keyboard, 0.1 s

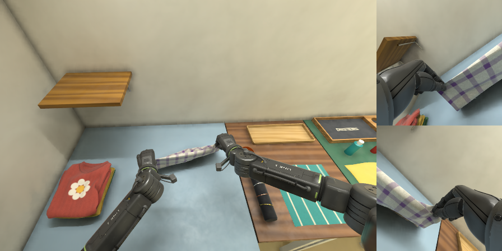R 129 589 452, -12 88 46, -23 -47 85, 0, tips 11 34 106, 19 38 104, 5 43 107, -11 38 102, -24 40 92. L -147 588 377, -12 88 46, 23 47 -85, 0, tips 13 -34 106, 15 -45 106, 5 -38 53, -9 -36 47, -18 -35 43. Base. Camera 706, 0 72 70, 100 0 0

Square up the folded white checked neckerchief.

R> d2 f7 s7 L> d2 f8 s7
